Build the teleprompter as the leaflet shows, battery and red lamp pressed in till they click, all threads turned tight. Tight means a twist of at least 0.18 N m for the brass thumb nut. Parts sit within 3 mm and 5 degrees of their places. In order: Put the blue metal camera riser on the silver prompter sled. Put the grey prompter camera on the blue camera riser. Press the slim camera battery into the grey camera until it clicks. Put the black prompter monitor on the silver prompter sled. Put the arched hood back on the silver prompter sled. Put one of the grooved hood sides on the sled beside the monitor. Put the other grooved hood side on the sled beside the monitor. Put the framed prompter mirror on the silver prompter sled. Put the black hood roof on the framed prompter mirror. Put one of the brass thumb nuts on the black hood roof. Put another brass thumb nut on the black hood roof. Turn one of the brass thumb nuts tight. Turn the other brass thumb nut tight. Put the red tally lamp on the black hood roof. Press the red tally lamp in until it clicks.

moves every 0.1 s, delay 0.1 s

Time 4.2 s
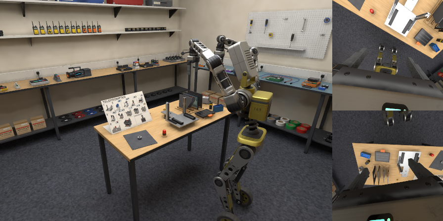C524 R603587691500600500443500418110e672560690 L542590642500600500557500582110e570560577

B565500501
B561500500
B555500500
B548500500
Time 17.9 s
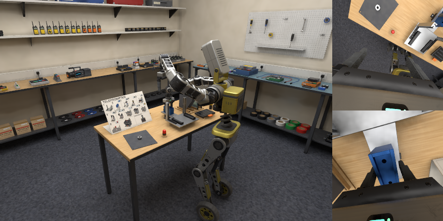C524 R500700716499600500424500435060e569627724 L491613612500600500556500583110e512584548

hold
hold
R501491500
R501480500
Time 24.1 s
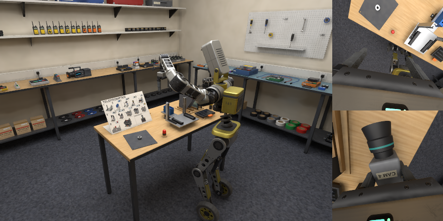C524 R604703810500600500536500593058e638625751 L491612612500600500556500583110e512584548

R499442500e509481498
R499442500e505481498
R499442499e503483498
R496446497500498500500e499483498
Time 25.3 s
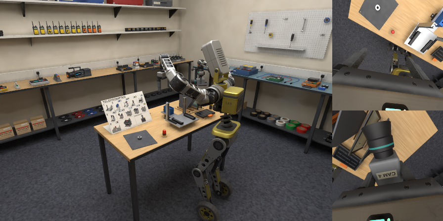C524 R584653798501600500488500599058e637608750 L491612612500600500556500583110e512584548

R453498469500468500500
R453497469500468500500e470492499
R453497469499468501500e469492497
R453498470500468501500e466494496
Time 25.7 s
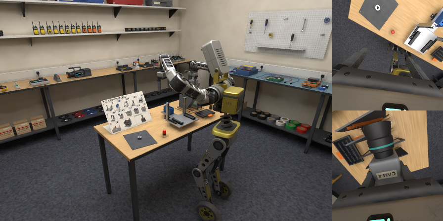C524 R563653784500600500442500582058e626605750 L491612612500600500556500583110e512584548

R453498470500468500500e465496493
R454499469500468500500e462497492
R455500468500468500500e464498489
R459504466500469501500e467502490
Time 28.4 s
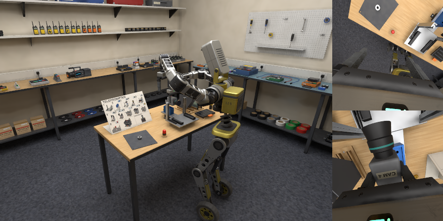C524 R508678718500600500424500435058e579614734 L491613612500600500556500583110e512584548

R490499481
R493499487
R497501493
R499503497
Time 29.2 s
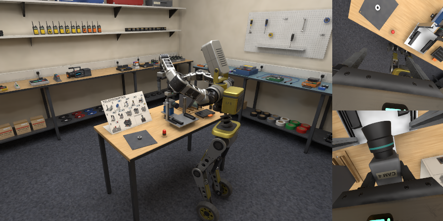C524 R504681711500600500424500435058e573616729 L491613612500600500556500583110e512584548

hold
hold
hold
hold
R500498500
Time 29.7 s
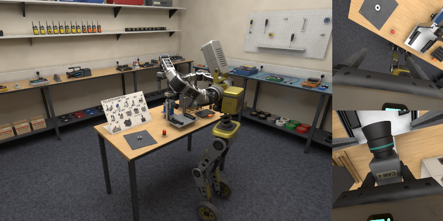C524 R504683711500600500424500435058e573616729 L491613612500600500556500583110e512584548

hold
R500500500
R500502500
hold
hold
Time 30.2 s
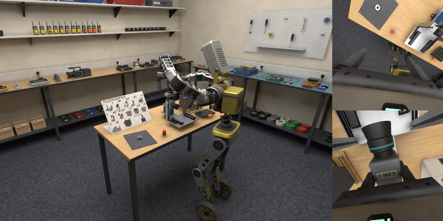C524 R504684711500600500424500435058e573617729 L491613612500600500556500583110e512584548

R500499500
hold
hold
R500500500500500500516
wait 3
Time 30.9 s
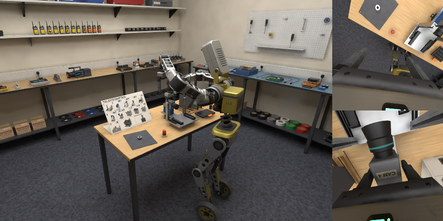C524 R504684711500600500424500435074e573617729 L491612612500600500556500583110e512584548

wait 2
R501491500
R501479500
R504467502500503500500
R512462506500508500500e513476508
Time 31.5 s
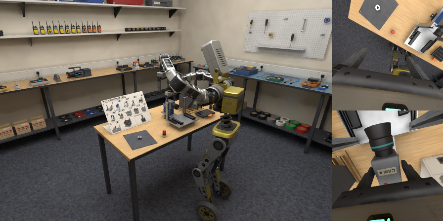C524 R504680711500600500424500435074e574615729 L491613612500600500556500583110e512584548

R530469516500520500500
R547480526500532500500
R555487531499537500500
R556489531499539499490
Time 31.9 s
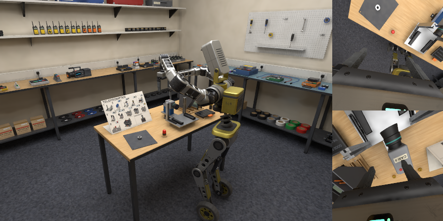C524 R517667717499600501408500460074e586606737 L491613612500600500556500583110e512584548

R557492531500540499500
R558495531500540499500e560495518
R560497532500540499500
R560499532499541499500
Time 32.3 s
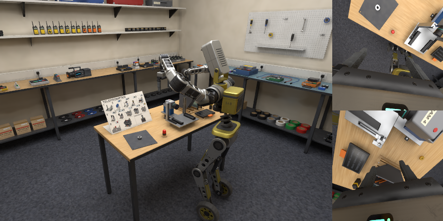C524 R541663730499600500402499518064e612603748 L491612612500600500556500583110e512584548

R559501532499541499500
R559501533500540499500
R558503532500540499500
R557507531500539499500
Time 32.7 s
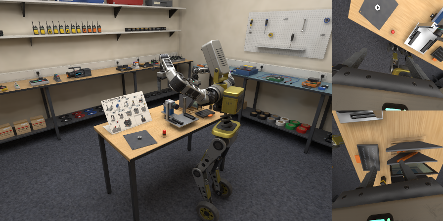C524 R567662744499600500429500571064e640609749 L491613612500600500556500583110e512584548

R554514530500537499500
R551522528500535499500
R548532526500533499500
R545540525500531499500
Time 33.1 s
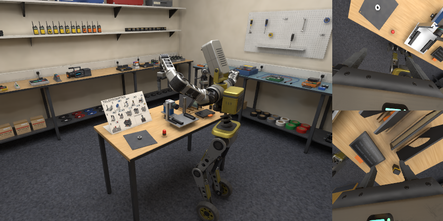C524 R591668756499600499478500598064e662620743 L491612612500600500556500583110e512584548

R543544524501530499500e527519480
R541544523501528499500e523519481
R533536518500522499500e516512486
R523525512500515500500
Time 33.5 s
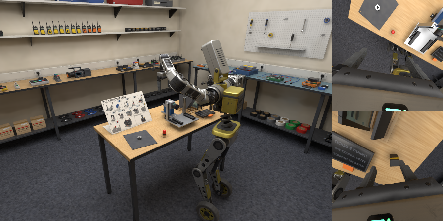C524 R610687767500600500524500597064e675629734 L491613612500600500556500583110e512584548

R512513507501508500500
hold
hold
hold
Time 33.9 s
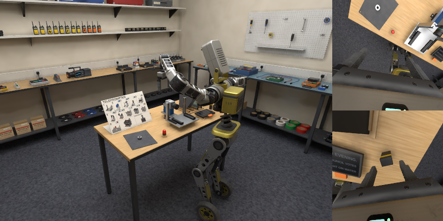C524 R616693770500600500538500593064e677631732 L491612612500600500556500583110e512584548

hold
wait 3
R500509499
R499520499
R498528500500499500500e492492508
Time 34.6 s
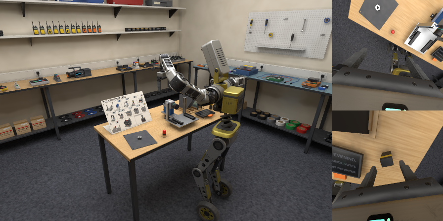C524 R616696770500600500537500593064e677630732 L491612612500600500556500583110e512584548

R498531500e490488510
R498523499500499500500
R499513499
hold
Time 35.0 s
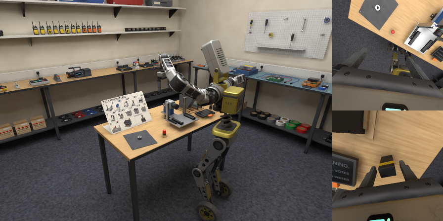C524 R615707770500600500536500593064e674627735 L491612612500600500556500583110e512584548

hold
hold
R500500500500500500460
R500500500500500500460
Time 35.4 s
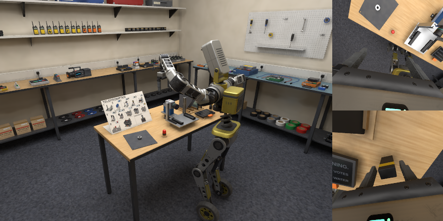C524 R615708770500600500536500593062e673627735 L491612612500600500556500583110e512584548

R500500500500500500460
R500500500500500500490
R500500500500500500490
R500500500500500500490
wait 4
R500492500
R497483498
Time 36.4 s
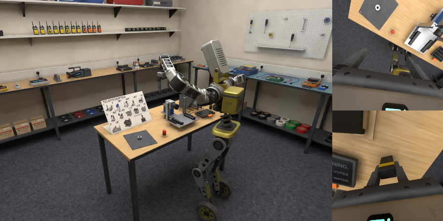C524 R615708769500600500536500593038e673627735 L491613612500600500556500583110e512584548

R486471490500502500500
R473462481500505500500
R465457475500506500500
R462456473499506499500
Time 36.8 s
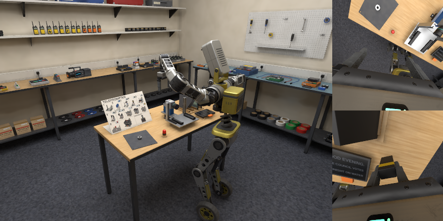C524 R607694764500600500541500591038e673626735 L491612612500600500556500583110e512584548

R462456473499506500500
R462456472500506500500
R461456472500507500500
R461457473500507500500
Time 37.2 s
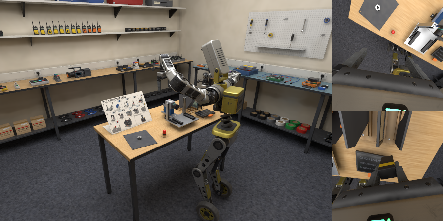C524 R591674752500600500549500587038e664622742 L491612612500600500556500583110e512584548

R459461474500506500500e460474514
R457467476499506500500
R453477479500507500500
R448488482500507500500
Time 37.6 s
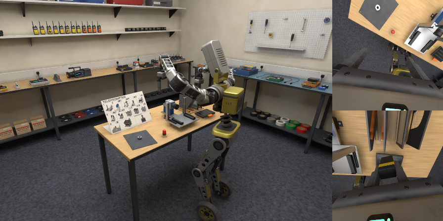C524 R572659741500600500557500582038e646612748 L491613612500600500556500583110e512584548

R443499485500506500500
R440507488500506501500
R438512489500506501500
R438513490500506501500
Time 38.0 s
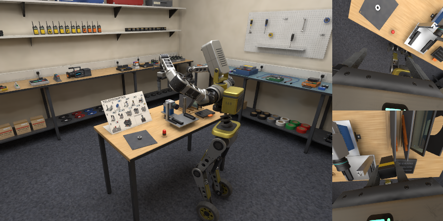C524 R547659735501600500565500576038e621605749 L491612612500600500556500583110e512584548

R438514491500506501500
R437514491500506501500e440504476
R436514491501507501500
R439513491501506501500
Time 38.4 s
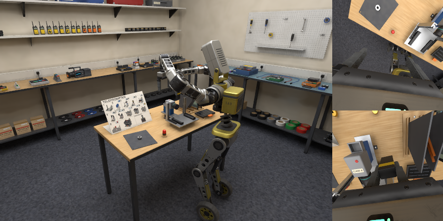C524 R520665731501600499572500569038e594606742 L491612612500600500556500583110e512584548

R452510493501505501500
R467507496501503501500
R483503500
hold
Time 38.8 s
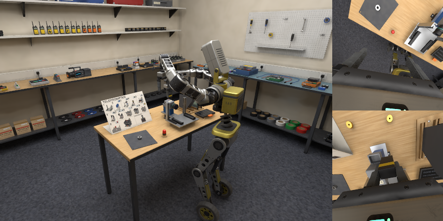C524 R501669728502600500576499565038e573610728 L491612612500600500556500583110e512584548

hold
R499501501
hold
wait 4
R496501499
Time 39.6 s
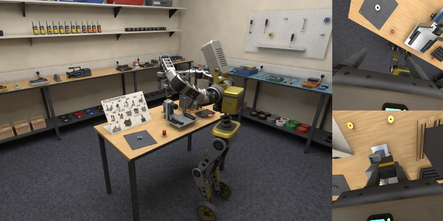C524 R501669728501600500576499565038e572611726 L491612612500600500556500583110e512584548

R492502496499500502500
R485503492
R480505487
R483506489499500503500
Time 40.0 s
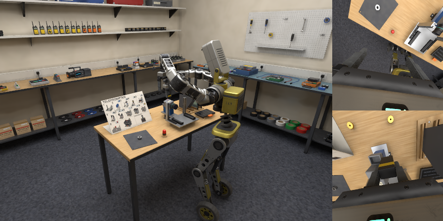C524 R499669727502600500576499565038e569612723 L492612612500600500556500583110e512584548

R491502496
R497502500
R499505501
R500506501
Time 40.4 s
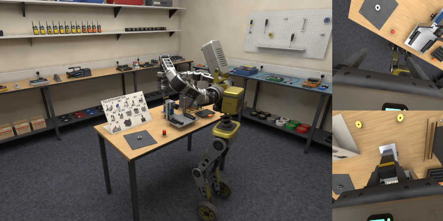C524 R493671723499600499576501565038e566614719 L491612612500600500556500583110e512584548

R500506500
R500506500
R500505500
R500506500
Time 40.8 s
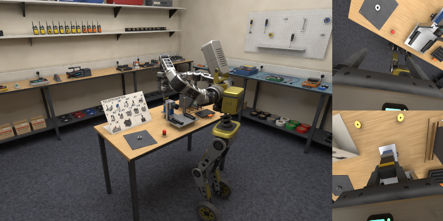C524 R493673723499600499576501565038e566615719 L491612612500600500556500583110e512584548

hold
hold
R501504501
R501503501
hold
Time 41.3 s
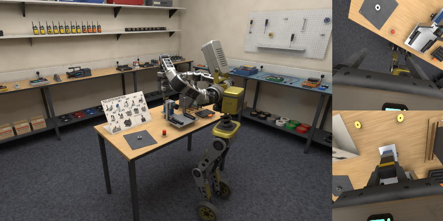C524 R493673723499600500576501565038e566615719 L491613612500600500556500583110e512584548

R500503501
R499503501
hold
R499503500
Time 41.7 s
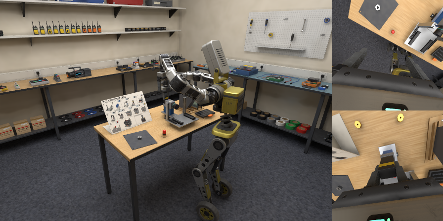C524 R493673723499600499576501565038e565615719 L491612612500600500556500583110e512584548

R499503499500500501500
R500503499
R501503499
hold
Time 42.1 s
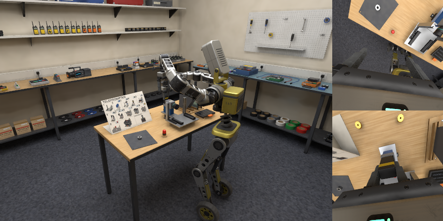C524 R493673723498600500577501564038e566615719 L491612612500600500556500583110e512584548

R502503500
R501504500
R500505501
hold
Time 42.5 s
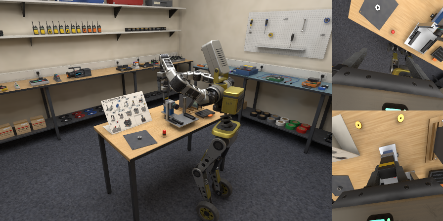C524 R493673723498600500576502564038e566614720 L491612612500600500556500583110e512584548

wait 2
R500504502
R500503503
R499502502
R498502501
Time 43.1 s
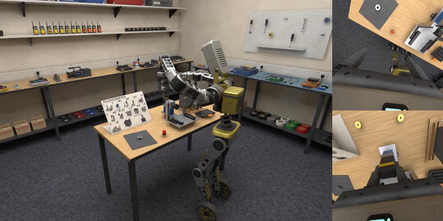C524 R493673723498600499576502564038e566615719 L491612612500600500556500583110e512584548

R498502499
R499502498
R500502497
R502502498
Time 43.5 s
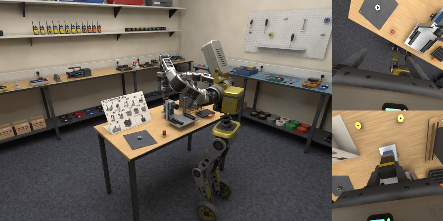C524 R493673723499600500576501564038e565615719 L491612612500600500556500583110e512584548

hold
R503502499
R503502501
R502502502
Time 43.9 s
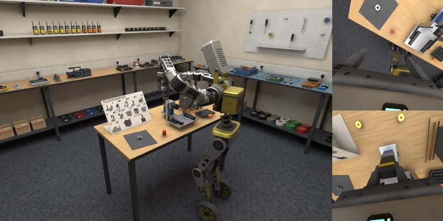C524 R493673723498600499576502564038e566614720 L491612612500600500556500583110e512584548

R501502503
R500502504
R499503502
R498502499
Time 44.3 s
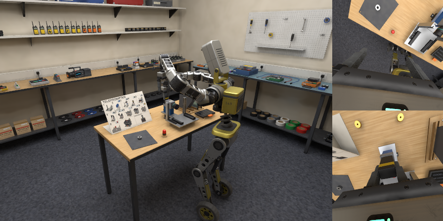C524 R494673723499600499576502564038e567615720 L491612612500600500556500583110e512584548

hold
hold
hold
R498504500
R498508501
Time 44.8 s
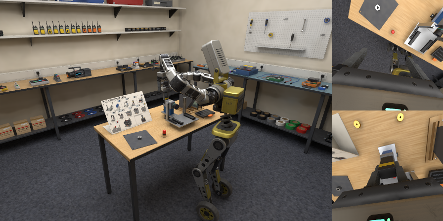C524 R494674723499600499576501564038e566615720 L491612612500600500556500583110e512584548

R498510501
R498511501
R498510500
R498512500
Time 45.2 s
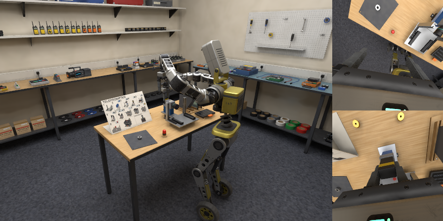C524 R494676723499600499576501565038e566617719 L491612612500600500556500583110e512584548

hold
hold
hold
hold
hold
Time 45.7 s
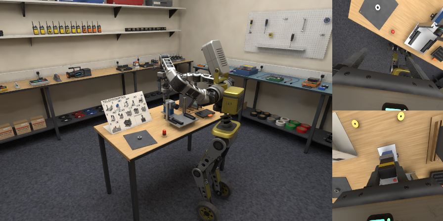C524 R494677723499600500576501564038e565617719 L491612612500600500556500583110e512584548

hold
R498504501
R497502501
R497501502
R498501501
R498501501500500501500
hold
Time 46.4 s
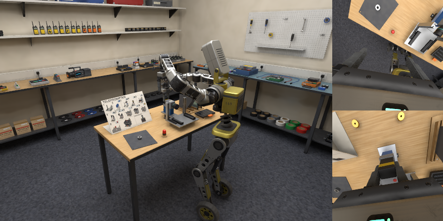C524 R493677723500600499576501565038e565617719 L491612612500600500556500583110e512584548

hold
R498502501500500501516
hold
hold
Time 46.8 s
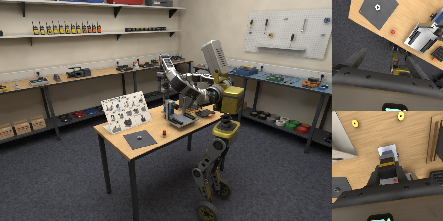C524 R493677723499600499576501565046e565617719 L491612612500600500556500583110e512584548

hold
hold
hold
R500490500
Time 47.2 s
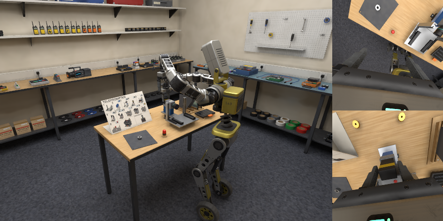C524 R493678724499600499576501565054e565618719 L491612612500600500556500583110e512584548

R502480501
R510472502501499501500
R520470503502499503500
R530477505504498504500
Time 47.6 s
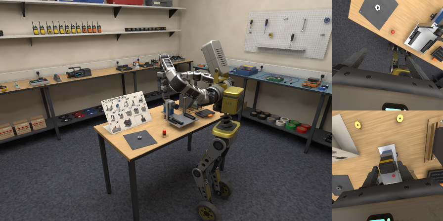C524 R495670724498600500576501565054e568613722 L491613612500600500556500583110e512584548

R537486506505497505500
R541491506505497506500
R547493507506497506500
R554493508507496507500e558486528
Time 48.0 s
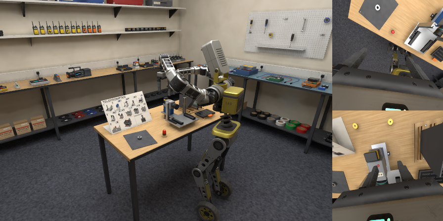C524 R510662726490599507573503568054e586604737 L491613612500600500556500583110e512584548

R559495509508496508500
R561498509508496507500
R552500507507496506500
R538500505505497504500
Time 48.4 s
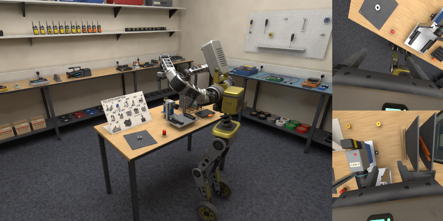C524 R534660729478596518569502573054e613601747 L491612612500600500556500583110e512584548

R521501503
R507501502501500500500
hold
hold
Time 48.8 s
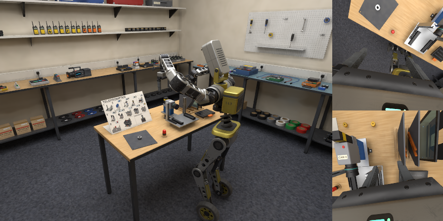C524 R545660731473594522567502574054e625603749 L491612612500600500556500583110e512584548

B499500500
B493500496
B482500488
B467501478
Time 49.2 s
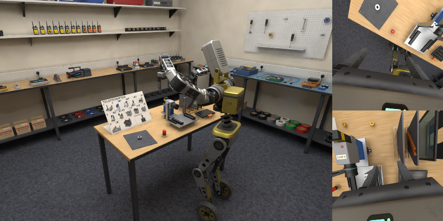C524 R547661730474594522568501574054e626603748 L492613612500600500557500582110e513584548

R503499499 B454501469
L502499499 B446502463
B443502461
B443502461
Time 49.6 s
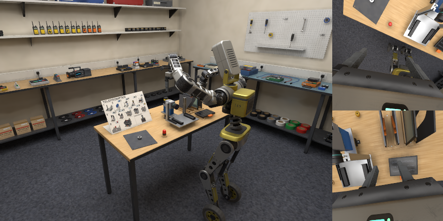C524 R575660723476594525574501567054e651603735 L508612611500600500565500576110e521584545

L500500500 B448502465
B458501471
B470501479
B485500489
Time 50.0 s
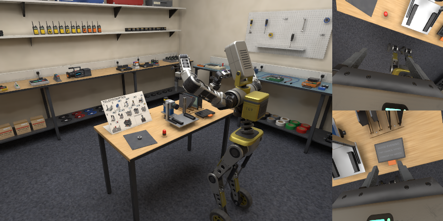C524 R602660712478594527581502559054e681603716 L525612607500600500572500569110e531584541

R498501501 L498501500
hold
hold
hold
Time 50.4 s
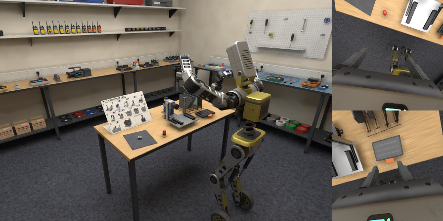C524 R604661712479594527581501558054e686603712 L526613607500600500573500569110e533584540

hold
hold
R500503500500500500520
R500514500
